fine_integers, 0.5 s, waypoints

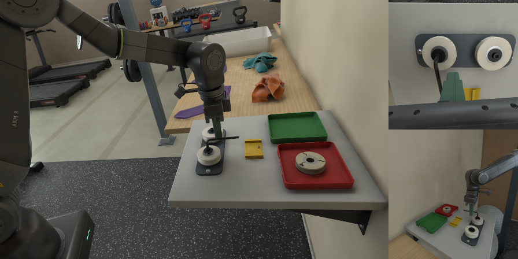R 606 148 82, 0 0 -100, 27 96 0, 0. Camera 495 -420 467, 7 85 -52, 96 -19 -19
60586,14799,8230,-4218,-31120,-15,0

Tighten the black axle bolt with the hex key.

55269,9632,8163,-789,-31369,-36,17
